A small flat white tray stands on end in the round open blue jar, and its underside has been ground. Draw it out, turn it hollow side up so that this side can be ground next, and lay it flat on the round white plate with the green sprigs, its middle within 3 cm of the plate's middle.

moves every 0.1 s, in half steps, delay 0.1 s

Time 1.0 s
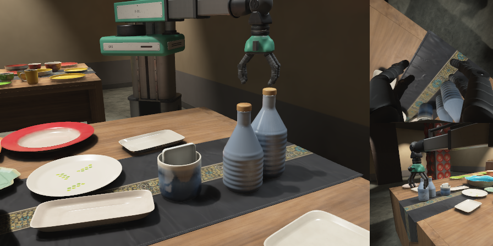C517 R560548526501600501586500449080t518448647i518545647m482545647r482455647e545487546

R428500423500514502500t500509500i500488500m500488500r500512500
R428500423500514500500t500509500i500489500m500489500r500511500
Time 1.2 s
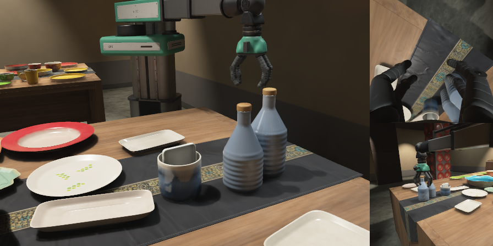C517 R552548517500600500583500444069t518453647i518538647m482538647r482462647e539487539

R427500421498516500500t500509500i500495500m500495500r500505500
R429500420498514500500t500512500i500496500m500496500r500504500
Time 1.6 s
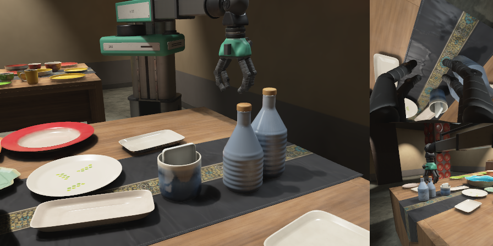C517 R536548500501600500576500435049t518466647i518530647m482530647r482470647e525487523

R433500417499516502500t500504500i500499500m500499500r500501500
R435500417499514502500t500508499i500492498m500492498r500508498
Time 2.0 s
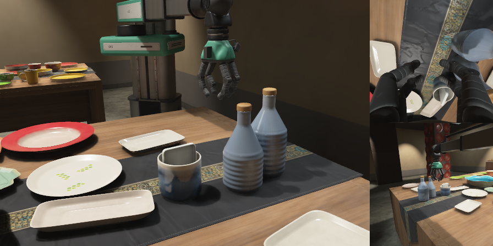C517 R521548481500600500568500426036t518471646i518523645m482523645r482477645e512487506

R438500414500516500500t500499501
R440500414498516500500
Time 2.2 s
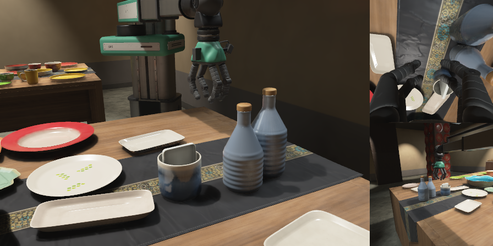C517 R514548471500600500563500423040t518471646i518527646m482527646r482473646e506487497

R440500412498514500500
R439500410500514502500
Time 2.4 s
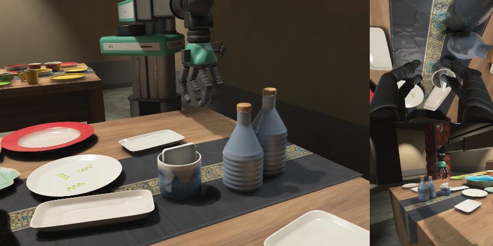C517 R507548462500600500559500419042t518471647i518528646m482528646r482472646e500487488

R443500415500514502500
R450500421498512500500
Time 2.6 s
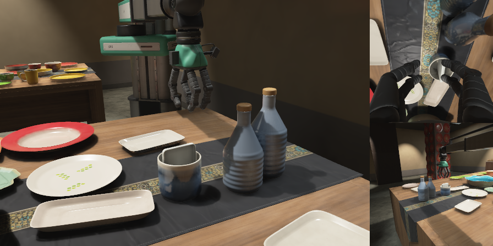C517 R501548452500600501554501416042t518471647i518529646m482529646r482471646e495487478

R460500436498510500500
R470500452500508500500
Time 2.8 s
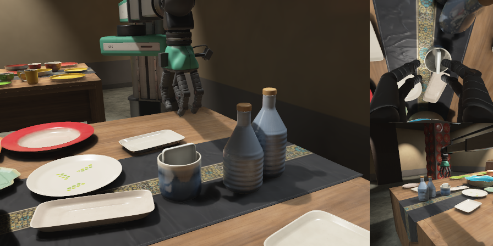C517 R495548443500600500550500414042t518471647i518529646m482529646r482471646e490487469

R480500470500506500500
R492500483
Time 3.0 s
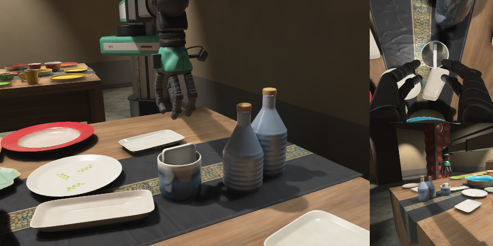C517 R492548439500600500548500412042t518471647i518529646m482529646r482471646e487487464

R497500495
hold
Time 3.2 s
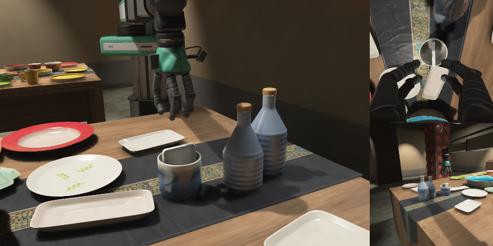C517 R492548437500600500547500412042t518471647i518529646m482529646r482471646e486487462

R500500500
hold
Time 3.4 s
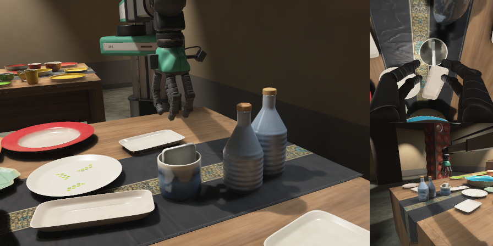C517 R491548437500600500547500412042t518471647i518529646m482529646r482471646e486487462

hold
R500504500
R500516500e500516500
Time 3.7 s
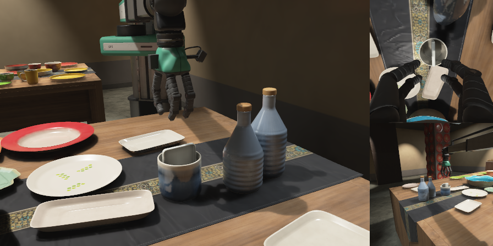C517 R492548437500600500547500412042t518471647i518529646m482529646r482471646e486487462

R500532500e500532500
R500546500e500540500
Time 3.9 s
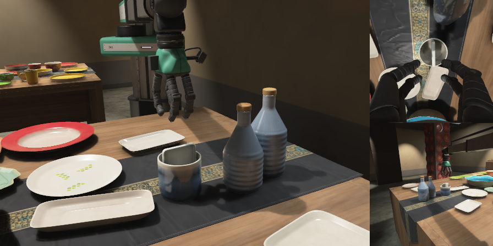C517 R492550437500600500547500412042t518471647i518529646m482529646r482471646e486488462

R500556500e500544500
R500556500e500544500
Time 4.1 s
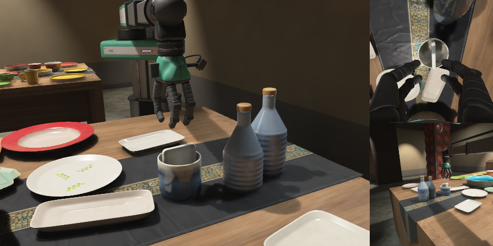C517 R492554437500600500547500412042t518471647i518529646m482529646r482471646e486493462

R500556500e500542500
R500556500e500542500
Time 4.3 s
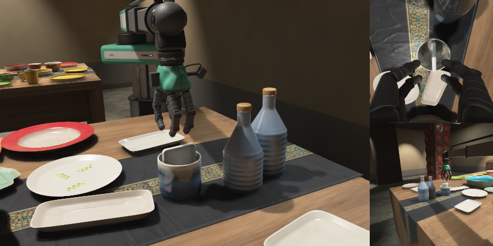C517 R492560437500600500547500412042t518471647i518529646m482529646r482471646e486498462

R500554500e500542500
R500554500e500542500
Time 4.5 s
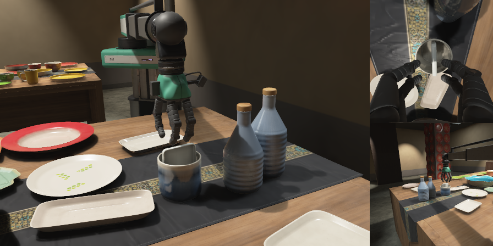C517 R492565437500600500547500412042t518471647i518529646m482529646r482471646e486503462

R500548500e500542500
R500534500e500534500
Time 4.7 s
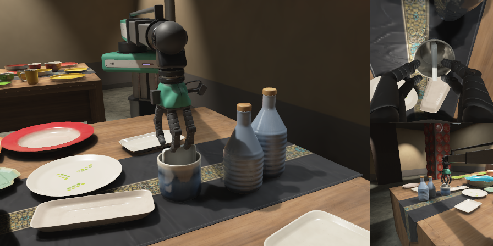C517 R492570437500600500547500412042t518471647i518529646m482529646r482471646e486508462

hold
hold
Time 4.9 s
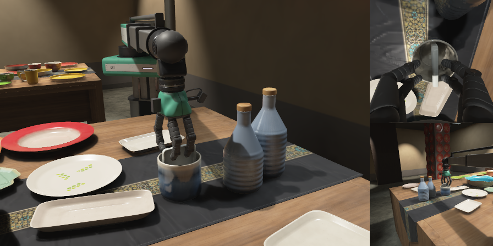C517 R492574437500600500547500412042t518471647i518529646m482529646r482471646e486512462

hold
hold
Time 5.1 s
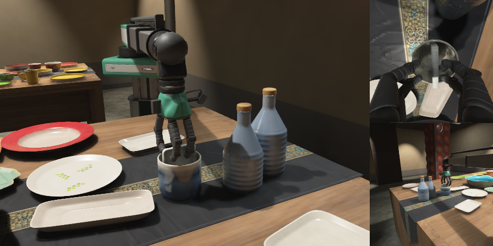C517 R492574437500600500547500412042t518471647i518529646m482529646r482471646e486512462

R502500500t500502500i500499500m500499500r500501500
R506500501500498500500t500503499i500496499m500496499r500504499
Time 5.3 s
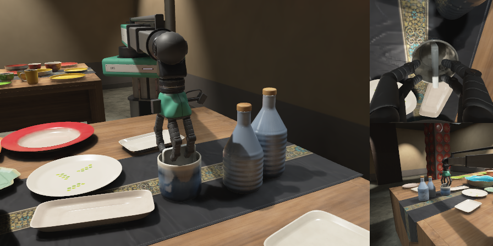C517 R492574437500600500547500412042t518471647i518529646m482529646r482471646e486512462

R509500502t500512497i500484496m500484496r500516496
R507500502500498500500t500505500i500496500m500496500r500504500
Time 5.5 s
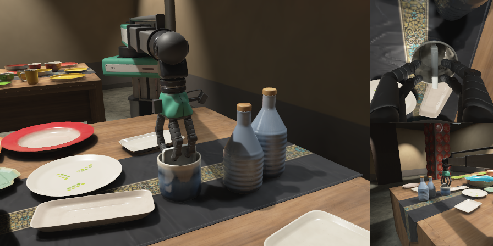C517 R492574437500600500548500412038t518473646i518527646m482527646r482473646e486512462

R504500501500498500500t500503501i500498501m500498501r500502501
Rt500501501i500500502m500500502r500500502
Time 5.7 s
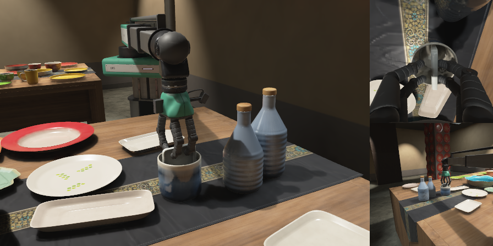C517 R493574438500600500549500413025t518479645i518520645m482520645r482480645e487512462

Rt500504500
Rt500504500i500496500m500496500r500504500
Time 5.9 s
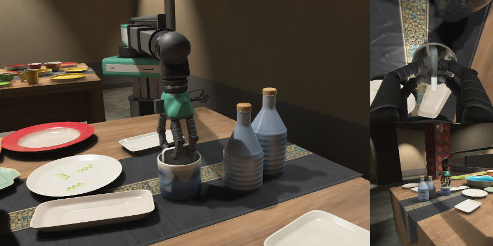C517 R493574438500600500549500413026t518479646i518521646m482521646r482479646e487512462

Rt500504500i500496500m500496500r500504500
Rt500504500i500496500m500496500r500504500
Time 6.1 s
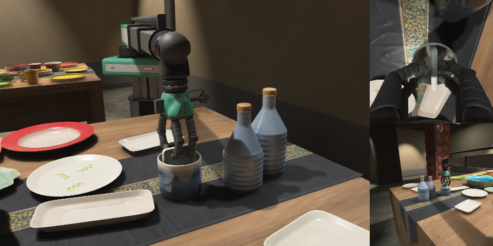C517 R493574438500600500549500413021t518482646i518519646m482519646r482481646e487512462

Rt500504500i500496500m500496500r500504500
Rt500504500i500496500m500496500r500504500
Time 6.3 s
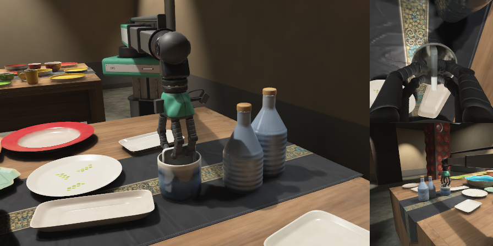C517 R493574438500600500549500413016t518484646i518516646m482516646r482484646e487512462

Rt500504500i500496500m500496500r500504500
Rt500504500i500496500m500496500r500504500
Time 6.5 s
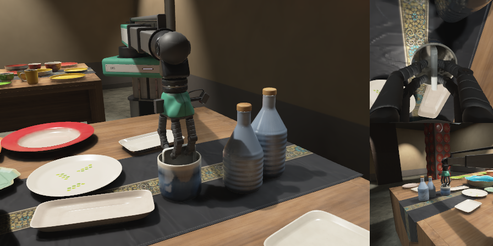C517 R493574438500600500549500413012t518487646i518514646m482514646r482486646e487512462

Rt500504500i500496500m500496500r500504500
Rt500504500i500496500m500496500r500504500
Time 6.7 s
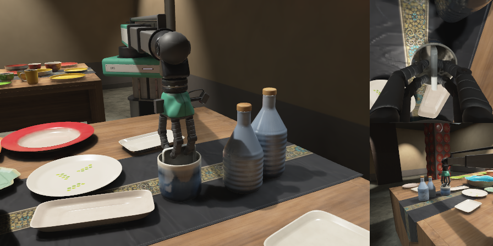C517 R493574438500600500549500413007t518489646i518512646m482512646r482488646e487512462

Rt500504500i500496500m500496500r500504500
Rt500504500i500496500m500496500r500504500
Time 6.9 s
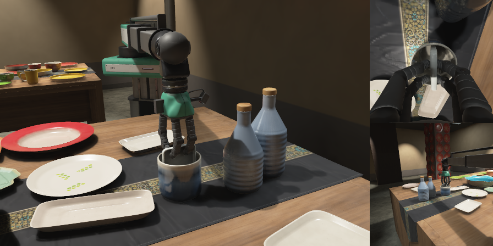C517 R493574438500600500549500413003t518491646i518510646m482510646r482490646e487512462

Rt500499500i500501500m500498500r500504500
Rt500505498i500493497m500493497r500507497
Rt500514492i500479489m500479489r500520489
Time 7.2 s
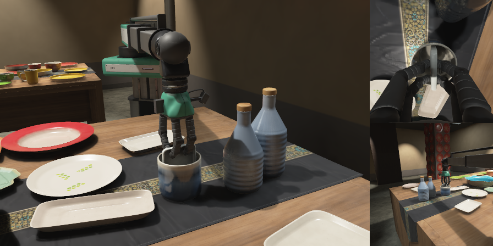C517 R493574438500600500549500413002t518492647i518510647m482509647r482492647e487512462

Rt500523487i500467480m500468480r500531480
Rt500524486i500466478m500466478r500533478
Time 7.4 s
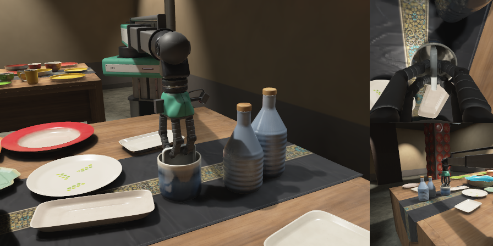C517 R493574438500600500549500413000t518493646i518508646m482508646r482493646e487512462

Rt500523486m500467478
hold
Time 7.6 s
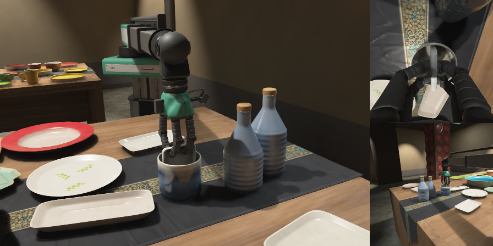C517 R493574438500600500549500413000t518494646i518507646m482507646r482493646e487512462

hold
R500496500
R500484500e500484500
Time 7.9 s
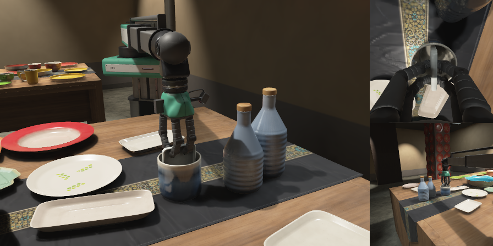C517 R493574438500600500549500413000t518494645i518508646m482507646r482494646e487512462

R500470500e500470500
R500456500e500462500
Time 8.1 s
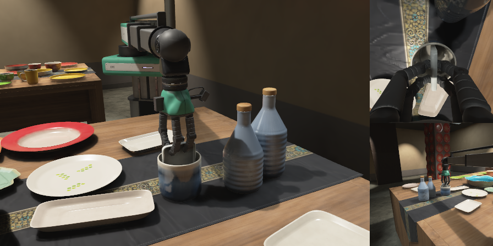C517 R493571438500600500549500413000t518494645i518508646m482507646r482494646e487511462

R500444500e500456500
R500442500e500456500
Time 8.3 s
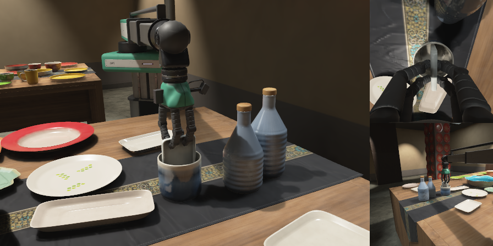C517 R493567437500600500549500413000t518494645i518508646m482507646r482494646e487506462

R500444500e500458500
R500444500e500458500
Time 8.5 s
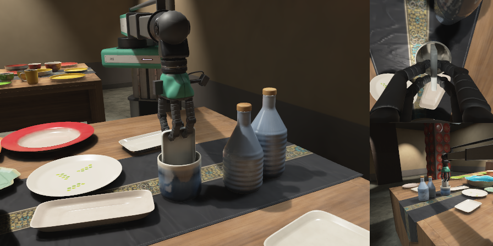C517 R493562438500600500549500413000t518494645i518508646m482507646r482494646e487501462

R500444500e500458500
R500444500e500458500
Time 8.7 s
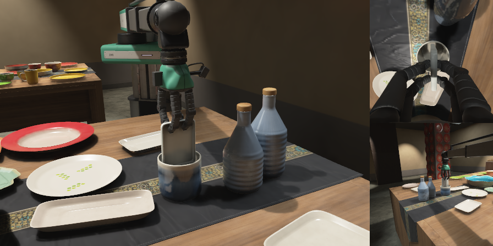C517 R493557438500600500549500413000t518494645i518508646m482507646r482494646e487496462

R500448500e500458500
R500458500e500460500
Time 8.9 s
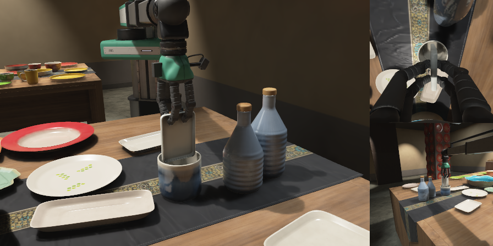C517 R493552437500600500549500413000t518494645i518508646m482507646r482494646e487491462

R500476500e500476500
hold
